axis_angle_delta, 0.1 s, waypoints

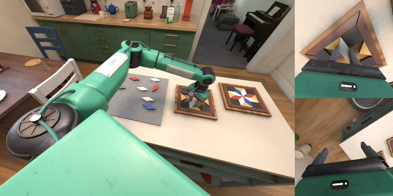R 458 -460 309, 0 0 -100, 0 100 0, 110. L 625 81 37, 0 0 -100, 35 94 0, 33. Base. Head 38 49. Camera 117 46 579, 51 40 -76, 61 -79 0

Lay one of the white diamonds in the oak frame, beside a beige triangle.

right position: 0.0 0.0 0.0; rotation: -0.67 -0.74 -0.07 0.1
left position: 0.0 0.0 0.0; rotation: 0.35 0.01 0.94 0.8; gripper: 4.0
base: 0.0 -0.1 0.0
head: -0.8 -0.1
